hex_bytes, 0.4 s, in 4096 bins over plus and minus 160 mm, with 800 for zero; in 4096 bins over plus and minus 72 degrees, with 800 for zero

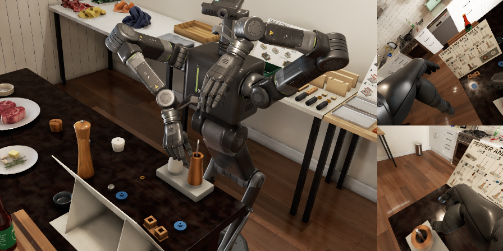R 56 865 1195, 49 87 -10, -20 0 -98, 31, tips 15 15 124, 15 79 125, 6 43 74, -10 40 66, -22 39 59. L 114 566 1084, 0 100 0, 68 0 73, 96, tips 15 12 123, 21 -106 124, 4 -106 125, -13 -107 122, -28 -104 102. Base. Camera 1056, 3 52 85, 100 -7 0

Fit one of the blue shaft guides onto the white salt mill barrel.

6B3BDDA457FF7FD7F8A6D8008008008008008008008008008008008008008008008017EE805800800800000800800800800800800800800800800800800800800800800800800
